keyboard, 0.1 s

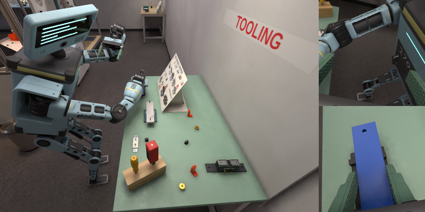R -139 691 1028, -4 74 67, 100 -1 7, 43. L -304 375 877, -20 52 -83, -98 -11 17, 110. Base. Camera 1590, 1 66 75, 100 -1 0

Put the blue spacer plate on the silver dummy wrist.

R> d1 r13 s13 x10
